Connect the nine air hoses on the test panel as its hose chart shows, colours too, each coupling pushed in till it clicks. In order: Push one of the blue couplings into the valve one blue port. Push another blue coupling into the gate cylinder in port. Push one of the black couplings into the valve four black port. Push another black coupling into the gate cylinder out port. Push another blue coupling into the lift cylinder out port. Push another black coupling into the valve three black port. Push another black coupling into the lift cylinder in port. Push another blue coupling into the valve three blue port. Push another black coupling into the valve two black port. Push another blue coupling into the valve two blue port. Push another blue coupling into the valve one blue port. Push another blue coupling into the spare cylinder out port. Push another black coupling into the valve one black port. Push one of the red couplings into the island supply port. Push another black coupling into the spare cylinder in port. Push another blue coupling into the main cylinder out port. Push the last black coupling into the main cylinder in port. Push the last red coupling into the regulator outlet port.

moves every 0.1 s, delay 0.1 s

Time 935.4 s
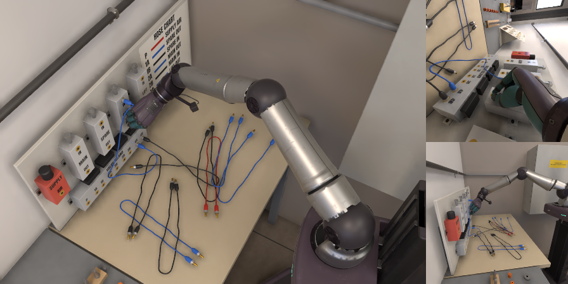C553 R436769471432569523467499405000t515541624i517552626m507544568r490541560l479540555e534694429

hold
hold
hold
hold
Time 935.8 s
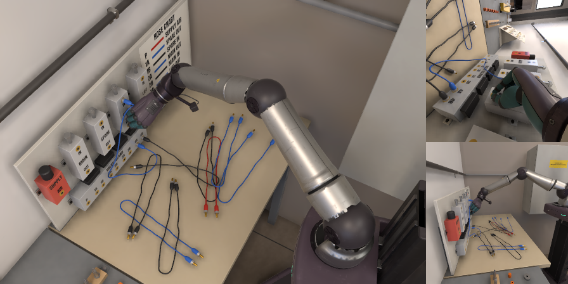C553 R436769471432569523467499405000t515540623i517552626m507544568r490541560l479540555e534694429

hold
hold
hold
hold
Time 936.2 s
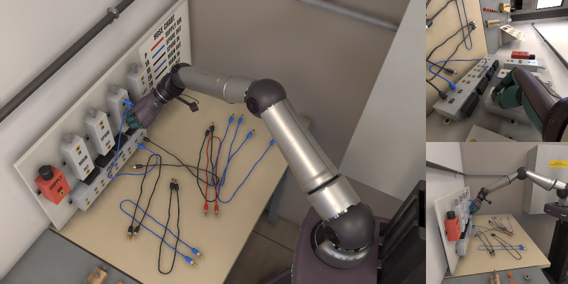C553 R436769471432569523467499405000t515540623i517552626m507544568r490541560l479540555e534694429

hold
hold
hold
hold
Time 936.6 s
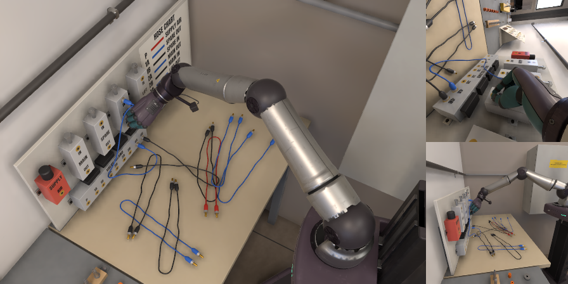C553 R436769471432569523467499405000t515540623i517552626m507544568r490541560l479540555e534694429

hold
Ri501497499
Rt500503499
hold
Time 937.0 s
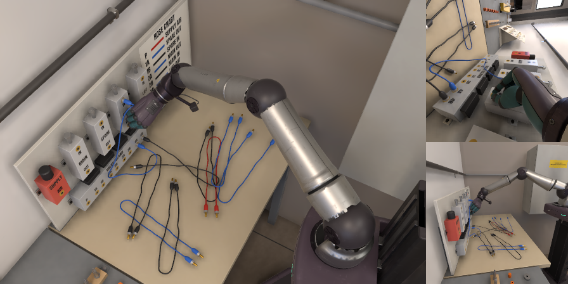C553 R436769471432569523467499405000t515540623i517552626m507544568r490541560l479540555e534694429

hold
hold
hold
hold
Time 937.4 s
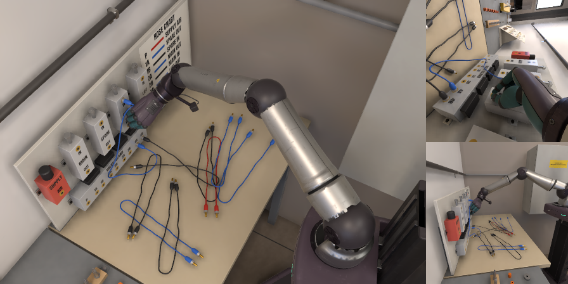C553 R436769471432569523467499405000t515540623i517552626m507544568r490541560l479540555e534694429

hold
hold
hold
hold
